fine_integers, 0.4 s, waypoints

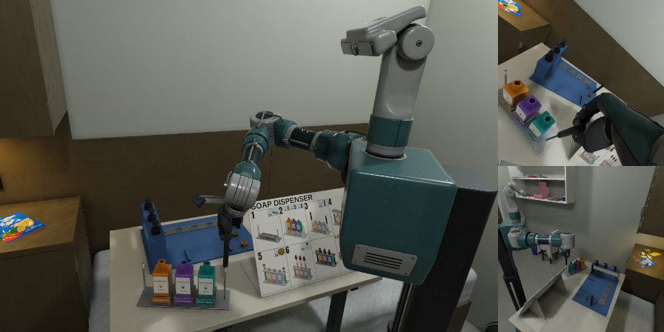R 409 -85 228, 0 0 -100, 55 -84 0, 7, tips 14 33 124, 24 52 125, 7 57 125, -10 43 56, -22 42 51. Base. Camera 137 634 741, 27 -90 -36, -95 -30 5
40884,-8524,22825,30087,8949,-69,651,1450,3293,12402,2381,5233,12492,653,5655,12543,-1012,4283,5590,-2201,4201,5084,0,0,0

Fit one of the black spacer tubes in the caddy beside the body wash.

40927,-8359,16030,29836,8870,-379,0,1294,4278,12091,2339,5110,12444,581,4741,12122,-1023,4300,5551,-2165,4205,5100,0,1,4
